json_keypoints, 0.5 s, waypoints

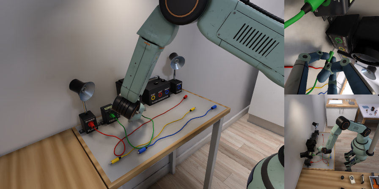R 558 117 52, 60 -53 -60, 12 -68 72, 12, tips 0 -15 138, -18 -11 95, -4 6 145. Base. Camera -32 488 494, 73 -51 -46, -60 -80 -6
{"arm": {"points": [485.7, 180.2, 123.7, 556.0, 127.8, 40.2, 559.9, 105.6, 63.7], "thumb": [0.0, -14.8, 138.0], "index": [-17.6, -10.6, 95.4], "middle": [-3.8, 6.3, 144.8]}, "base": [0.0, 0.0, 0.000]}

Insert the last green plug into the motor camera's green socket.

{"arm": {"points": [499.8, 181.2, 125.8, 569.6, 125.6, 44.9, 571.4, 111.3, 58.8], "thumb": [0.0, -4.4, 131.7], "index": [-17.7, -10.7, 95.1], "middle": [1.1, -7.0, 139.1]}, "base": [0.4, 0.1, -0.001]}
